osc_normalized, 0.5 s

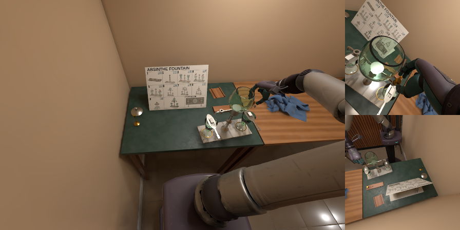R 470 -310 284, 3 1 -100, 96 26 3, 25, tips 15 26 124, 24 67 126, 6 67 125, -10 40 66, -22 39 60. Base. Camera 16 146 795, 61 -5 -79, -8 -100 0

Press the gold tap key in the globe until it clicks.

[0.000, 0.000, 0.000, 0.000, 0.000, 0.000, 0.84, 0.000, 0.053, 0.000, 0.001, -0.064, 0.001, 0.000, -0.065, 0.000, 0.000, 0.000, 0.000, 0.000, 0.000, 0.000, 0.000, 0.000, 0.000]
